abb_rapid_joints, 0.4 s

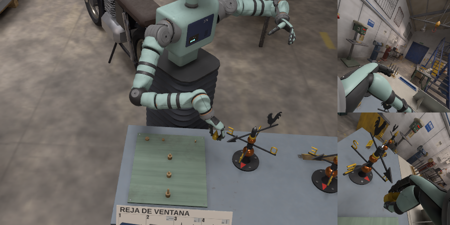R joints 23 50 -18 109 69 -85 45, 485 -281 977, -1 0 -100, 97 25 -1, 19, tips 13 23 105, 20 54 105, 6 55 105. L joints 50 72 -21 128 82 -49 119, 452 118 1322, 13 -94 -31, -99 -13 -3, 81, tips 13 10 103, 18 -89 104, 3 -89 105. Torso joints 345. Base. Camera 1112 -1195 2124, -52 51 -68, 67 74 4
T_ROB_R: MoveAbsJ [23.2,49.6,-18.3,108.9,68.7,-85.4,44.8], vmax, fine, tool0;
T_ROB_R: g_MoveTo 19.1;
T_ROB_R: Set_thumb [13.1,23.0,104.5];
T_ROB_R: Set_index [19.7,54.4,105.3];
T_ROB_R: Set_middle [5.5,55.1,105.4];
T_ROB_L: MoveAbsJ [49.6,71.9,-20.7,127.9,81.6,-49.1,119.0], vmax, fine, tool0;
T_ROB_L: g_MoveTo 80.6;
T_ROB_L: Set_thumb [12.7,10.3,103.3];
T_ROB_L: Set_index [17.8,-89.0,104.3];
T_ROB_L: Set_middle [3.4,-89.5,105.3];
Set_torso [345.1];
Set_base [0.0,0.0,0.0];

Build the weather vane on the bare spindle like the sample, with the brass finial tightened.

T_ROB_R: MoveAbsJ [35.7,47.2,-22.5,101.6,81.6,-87.2,30.4], vmax, fine, tool0;
T_ROB_R: g_MoveTo 4.6;
T_ROB_R: Set_thumb [12.9,28.9,102.6];
T_ROB_R: Set_index [19.3,51.4,104.3];
T_ROB_R: Set_middle [5.6,51.4,103.9];
T_ROB_L: MoveAbsJ [49.5,71.9,-20.7,128.0,81.7,-49.0,119.0], vmax, fine, tool0;
Set_base [0.1,0.0,0.0];
